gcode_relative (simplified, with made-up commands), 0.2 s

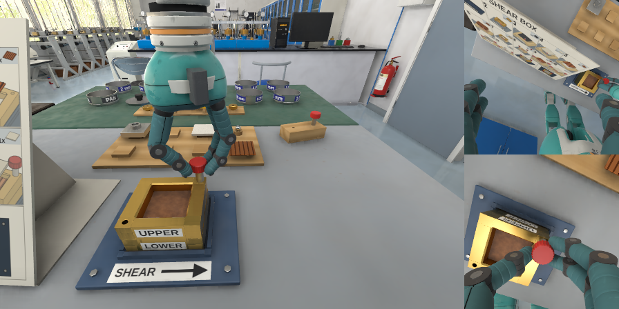R 418 -90 92, 0 0 -100, 4 -100 0, 14, tips 0 -17 144, 12 16 146, -12 13 146. L 504 205 425, 0 0 -100, 0 -100 0, 126, tips 0 75 145, 12 -74 147, -12 -74 147. Base. Head -25 33. Camera 189 -38 258, 76 -35 -54, -42 -91 0

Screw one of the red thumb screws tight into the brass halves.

T1 G91 G1 X0.0 Y0.0 Z0.0 A0.0 B0.0 C0.0 S0.5
T1 M100 (thumb) 0.0 -15.8 8.6
T1 M100 (index) 0.0 14.2 6.1
T1 M100 (middle) 0.0 11.4 4.5
